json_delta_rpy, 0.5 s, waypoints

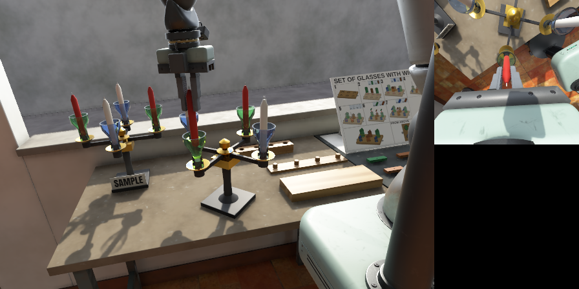R 315 375 330, -1 0 -100, -50 -87 0, 17. Base. Camera -282 416 488, 91 -14 -40, -18 -98 -7

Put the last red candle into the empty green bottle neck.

{"arm": {"position": {"x": 0.2, "y": 0.6, "z": -8.9}, "rotation": {"roll": -0.6, "pitch": -0.3, "yaw": 0.0}, "grip": 0.12}, "base": {"forward": 0.0, "left": -0.2, "turn_left": 0.0}}
